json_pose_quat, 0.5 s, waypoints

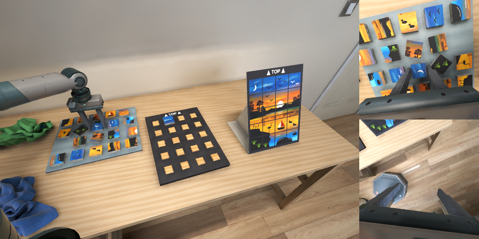R 386 -461 274, 0 0 -100, 0 -100 0, 128. L 548 571 26, 0 0 -100, -50 86 0, 55. Base. Head 17 44. Camera 132 24 611, 69 21 -70, 29 -96 0
{"right": {"position": [0.386, -0.461, 0.274], "rotation": [0.001, -1.000, -0.001, 0.001], "gripper": 0.128}, "left": {"position": [0.548, 0.571, 0.026], "rotation": [0.001, 0.260, -0.966, -0.002], "gripper": 0.055}, "base": [0.000, 0.000, 0.000], "head": [0.297, 0.767]}

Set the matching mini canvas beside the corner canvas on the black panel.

{"right": {"position": [0.385, -0.461, 0.274]}, "left": {"position": [0.548, 0.571, 0.029], "rotation": [-0.001, 0.260, -0.966, -0.001], "gripper": 0.042}}
